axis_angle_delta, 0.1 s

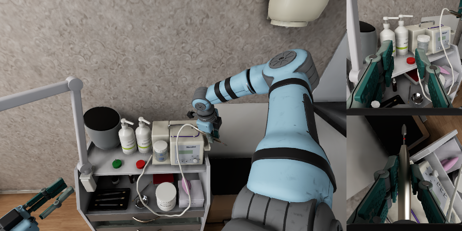R 310 -554 952, -8 -36 -93, -16 92 -35, 17. L 519 -38 953, 22 -98 -2, -98 -22 1, 33. Camera 79 -65 1442, 55 -59 -59, -73 -68 0

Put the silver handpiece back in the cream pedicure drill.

right position: 1.7 -3.1 -0.2; rotation: -0.73 -0.03 0.68 13.9; gripper: 0.0
left position: 0.0 0.0 0.0; rotation: -0.83 -0.24 -0.51 0.2
